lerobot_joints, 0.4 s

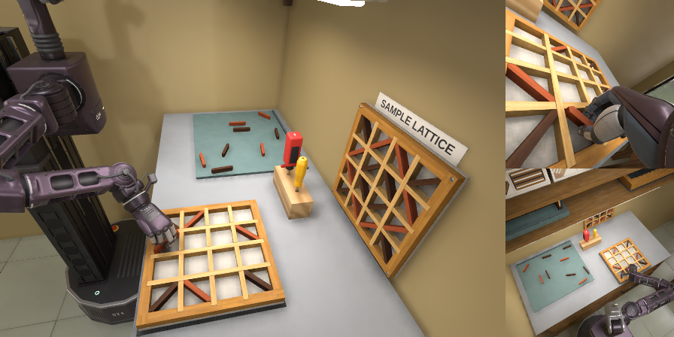R joints 90 103 -118 133 22 -70 97, 333 -438 40, 8 -11 -99, 69 -71 14, 8, tips 13 28 105, 21 48 105, 5 49 106, -9 36 48, -18 34 44. Torso joints 634. Base. Camera 440 -889 614, 19 77 -61, 98 -21 5
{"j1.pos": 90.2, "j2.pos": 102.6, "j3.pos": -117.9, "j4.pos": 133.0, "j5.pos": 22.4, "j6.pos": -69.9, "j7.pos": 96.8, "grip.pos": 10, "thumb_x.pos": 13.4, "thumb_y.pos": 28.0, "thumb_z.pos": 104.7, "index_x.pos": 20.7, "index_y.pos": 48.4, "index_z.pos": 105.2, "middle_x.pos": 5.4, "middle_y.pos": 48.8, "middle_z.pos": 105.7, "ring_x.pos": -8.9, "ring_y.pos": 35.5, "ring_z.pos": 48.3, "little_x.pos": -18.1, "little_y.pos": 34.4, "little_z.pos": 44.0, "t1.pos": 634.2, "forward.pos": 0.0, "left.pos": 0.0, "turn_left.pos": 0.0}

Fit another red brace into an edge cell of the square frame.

{"j1.pos": 90.5, "j2.pos": 101.6, "j3.pos": -114.0, "j4.pos": 127.8, "j5.pos": 36.6, "j6.pos": -67.0, "j7.pos": 88.5, "grip.pos": 0, "thumb_x.pos": 14.7, "thumb_y.pos": 37.5, "thumb_z.pos": 101.9, "index_x.pos": 19.6, "index_y.pos": 44.1, "index_z.pos": 104.1, "middle_x.pos": 5.1, "middle_y.pos": 45.2, "middle_z.pos": 104.2, "ring_x.pos": -9.1, "ring_y.pos": 35.7, "ring_z.pos": 48.0, "little_x.pos": -17.3, "little_y.pos": 33.6, "little_z.pos": 44.6, "t1.pos": 634.2, "forward.pos": 0.0, "left.pos": 0.0, "turn_left.pos": 0.0}
